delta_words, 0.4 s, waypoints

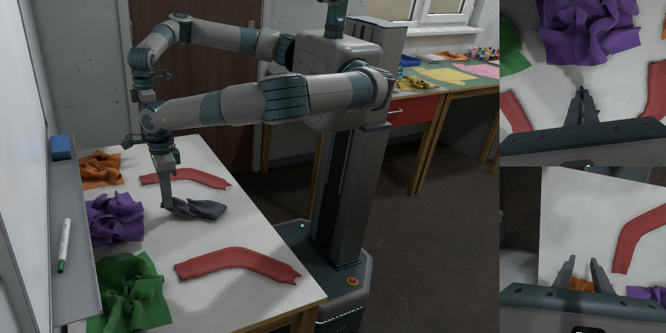R -329 585 1239, 0 100 0, 43 0 -90, 38. L -202 637 901, 3 100 1, -37 0 93, 7. Base. Camera 1469, 2 49 87, 100 -5 0

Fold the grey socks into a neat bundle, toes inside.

R right 0 tipaway 0 L left 8 down 18 near 3 tipaway 5 tipright 13 close 1 B500500500
